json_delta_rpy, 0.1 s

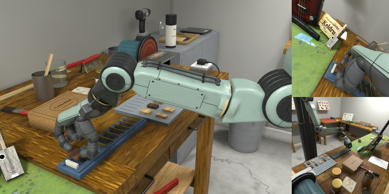R 635 266 42, -1 9 -100, 100 5 0, 18, tips 23 30 129, 23 81 131, 8 54 76, -13 51 67. Base. Camera 151 649 463, 52 -75 -41, -83 -56 -2

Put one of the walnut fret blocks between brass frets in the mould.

{"arm": {"position": {"x": 0.4, "y": 0.6, "z": -1.9}, "grip": 0.03}}
